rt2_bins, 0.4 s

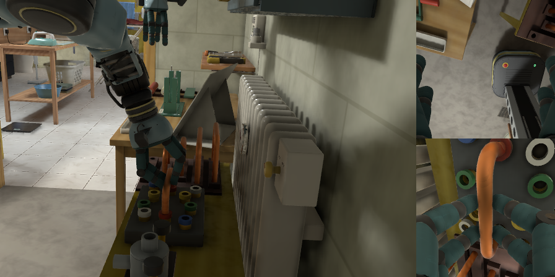R 468 -184 795, 36 -10 -93, -89 28 -37, 9, tips 19 -13 130, 19 12 130, -19 13 130, -19 -12 130. L 513 288 1038, 0 0 -100, 0 -100 0, 112, tips 19 66 131, 19 -66 131, -19 -66 131, -19 66 131. Base. Camera 312 -932 1119, 29 91 -30, 96 -28 6

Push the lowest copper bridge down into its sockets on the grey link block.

0 126 129 133 128 128 128 219 128 121 130 128 138 131 128 139 131 128 117 131 128 128 128 128 128 128 0 128 128 128 128 128 128 128 128 128 128 128 128 128 128 128
